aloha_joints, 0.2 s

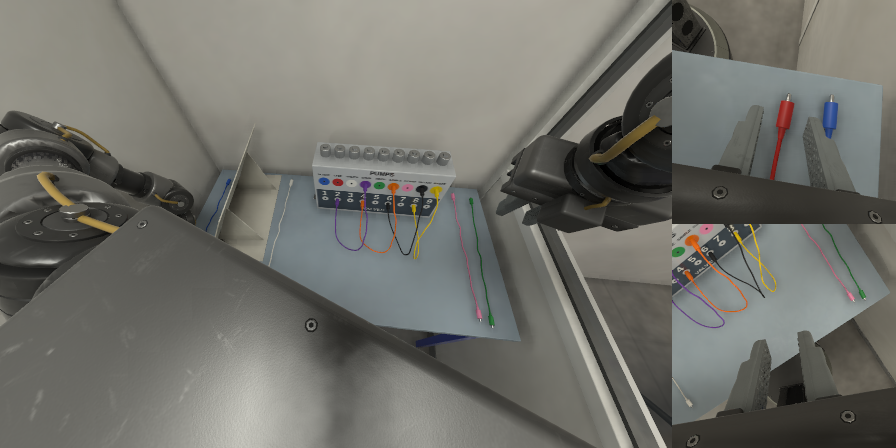R joints 141 16 -99 137 -68 20 33, 388 -109 1352, 34 0 -94, 0 -100 0, 25. L joints 57 79 -123 94 -55 8 120, 89 561 893, -54 -18 -83, -31 95 0, 36. Torso joints 927. Base. Head 28 58. Camera 110 32 1608, 46 25 -85, 47 -88 0
[0.999, 1.373, -2.147, 1.644, -0.953, 0.131, 2.097, 0.32, 2.462, 0.283, -1.729, 2.395, -1.179, 0.347, 0.572, 0.22, 0.927, 0.000, 0.000, 0.000, 0.489, 1.018]

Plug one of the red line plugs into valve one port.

[0.997, 1.372, -2.148, 1.645, -0.950, 0.129, 2.097, 0.32, 2.464, 0.283, -1.727, 2.397, -1.178, 0.348, 0.575, 0.22, 0.927, 0.000, 0.000, 0.000, 0.489, 1.015]
